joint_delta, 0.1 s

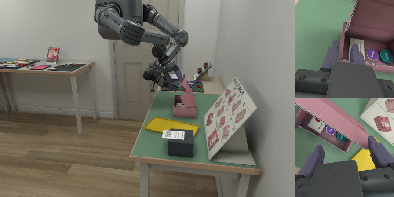R joints 76 36 -100 125 -65 -48 105, 420 -84 212, 48 17 -86, 81 -47 36, 94. L joints 65 0 -147 101 40 -113 116, 369 51 111, 85 26 -45, 30 -95 1, 29. Torso joints 649. Base. Camera 846 -1294 605, -42 83 -37, 89 45 -1

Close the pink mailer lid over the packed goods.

R500499501499500501501500 L552566497618390532560474
